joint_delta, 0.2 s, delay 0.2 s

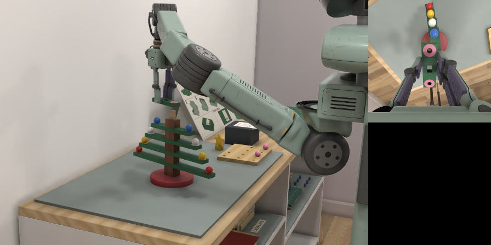R joints -27 120 80 76 62 106 -28, 736 -156 281, 0 1 -100, -46 -89 -1, 29. Torso joints 609. Base. Camera 26 1264 585, 40 -89 -24, -91 -41 2

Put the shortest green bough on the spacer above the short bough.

R512483475521510508368491 B500500500
